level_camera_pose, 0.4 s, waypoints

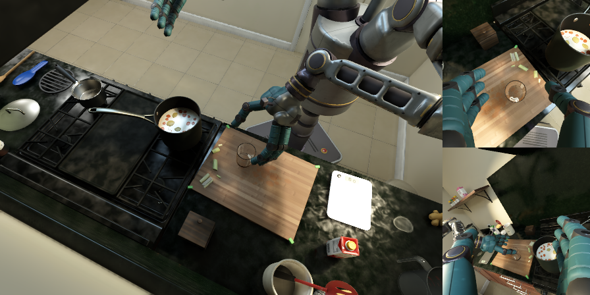R -93 450 782, 5 12 -99, -90 44 0, 202, tips 0 -119 232, 37 116 235, 0 116 235, -37 116 235. L 125 755 460, -55 78 -30, -48 0 88, 161, tips 0 91 232, 37 -90 235, 0 -98 235, -37 -91 235. Camera 1858, 2 87 49, 100 -2 0
R477613446505512401410544500202t500500500i500500500m500500500r500500500 L531689365445578470452500588161t500500500i500500500m500500500r500500500

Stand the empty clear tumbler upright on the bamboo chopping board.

R477613446505512401410543500202 L528682363445578470452500588202t500524501i500474500m500480500r500481501
